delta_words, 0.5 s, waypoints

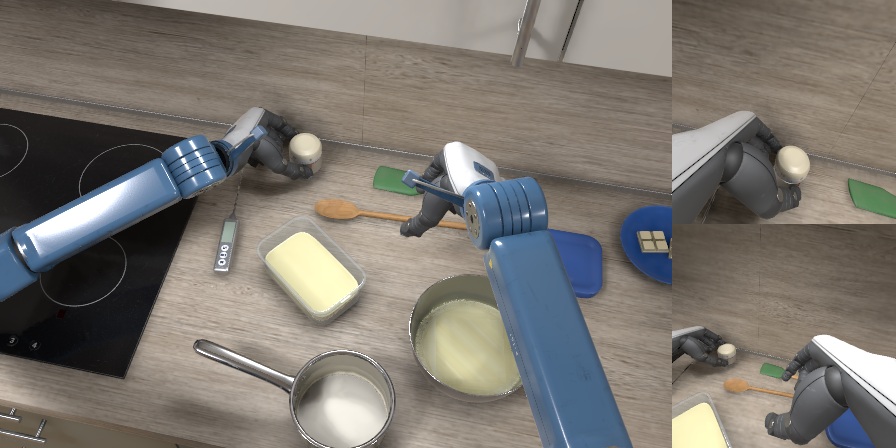R 125 884 640, -40 90 16, 34 -2 94, 41, tips 22 24 177, 22 110 178, 9 62 105, -14 57 94, -30 55 85. L -72 1014 852, 69 72 13, 20 -1 -98, 34, tips 21 -29 176, 21 -105 178, 9 -64 89, -14 -60 80, -31 -59 72. Camera 1056, 0 82 57, 100 0 0

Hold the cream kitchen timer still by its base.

R right 0 open 1t500500500i500499500m500500501r500501500l500500500 L right 42 up 23 near 39 cw 19 close 15t503471493i503530493m500500500r499498499l501500500
